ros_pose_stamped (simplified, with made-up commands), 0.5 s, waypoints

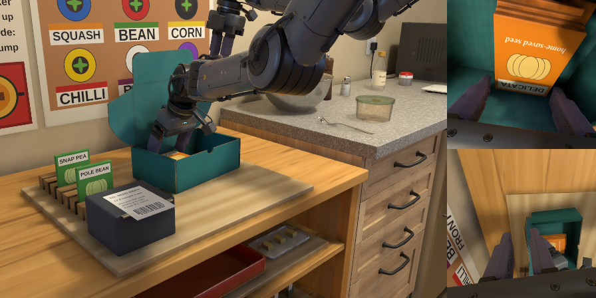R 668 -141 274, 14 14 -98, -99 0 -14, 26. L 652 78 64, 44 0 -90, 1 100 0, 85. Base. Camera -111 760 406, 61 -73 -31, -76 -65 1
right_pose: {position: {x: 0.6675, y: -0.1408, z: 0.2744}, orientation: {x: -0.707, y: 0.700, z: -0.002, w: 0.100}}
right_gripper: {position: 0.0260}
left_pose: {position: {x: 0.6521, y: 0.0775, z: 0.0644}, orientation: {x: 0.005, y: 0.975, z: 0.000, w: 0.223}}
left_gripper: {position: 0.0853}
base: {forward: 0.0000, left: 0.0000, turn_left: 0.000}

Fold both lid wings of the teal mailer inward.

right_pose: {position: {x: 0.6656, y: -0.0972, z: 0.2556}, orientation: {x: -0.704, y: 0.703, z: -0.002, w: 0.100}}
left_pose: {position: {x: 0.6087, y: 0.0934, z: 0.1325}, orientation: {x: 0.194, y: 0.953, z: 0.078, w: 0.217}}
left_gripper: {position: 0.0453}
base: {forward: -0.0001, left: -0.0001, turn_left: 0.000}
